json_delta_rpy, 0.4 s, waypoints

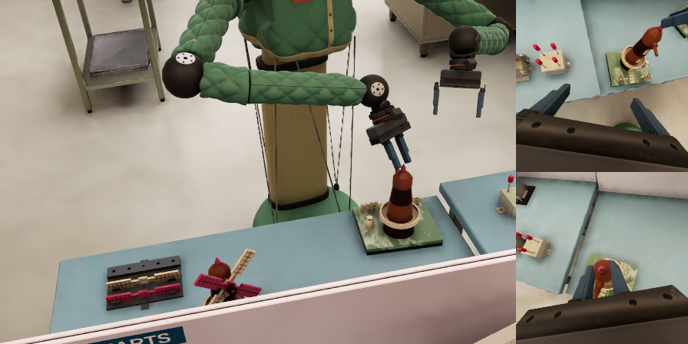R 781 21 272, 56 20 -81, 33 -94 0, 27. L 646 263 290, 49 -29 -82, -50 -87 0, 110. Base. Camera 1935 -626 1269, -77 16 -61, 27 96 -8

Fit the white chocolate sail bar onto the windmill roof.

{"right": {"position": {"x": -12.8, "y": -68.8, "z": 13.0}, "rotation": {"roll": -0.4, "pitch": 0.0, "yaw": -11.0}}, "left": {"position": {"x": -0.4, "y": -0.1, "z": 0.4}, "rotation": {"roll": 0.1, "pitch": 0.0, "yaw": 0.0}}}
